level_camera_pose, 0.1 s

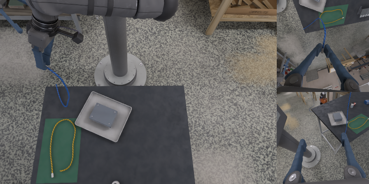R -467 739 634, 74 55 -38, -42 -6 -91, 124. L -297 596 331, -35 90 -24, -20 -32 -92, 8. Camera 1035, 3 93 36, 100 -4 0
R383685408574555462458494409124 L426649333465590476480468408008

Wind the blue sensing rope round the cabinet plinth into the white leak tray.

R383685408574556462458494409124 L435637332460589477480467408006
